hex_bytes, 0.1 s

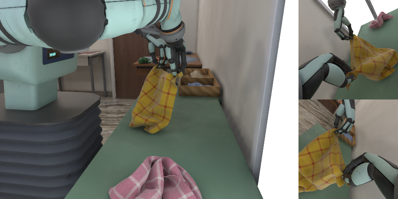R 75 118 640, 0 100 -1, 52 1 85, 0, tips 13 36 102, 18 47 104, 3 47 103. L 30 116 805, 1 100 0, -71 1 70, 0, tips 13 -36 102, 17 -48 105, 3 -48 104. Base. Camera 297, 0 29 96, 100 1 0

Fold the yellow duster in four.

8437D4770807809883FFF8008008008008008008008008007E98137707ED7FD873FFF800800800800800800800800800800800800
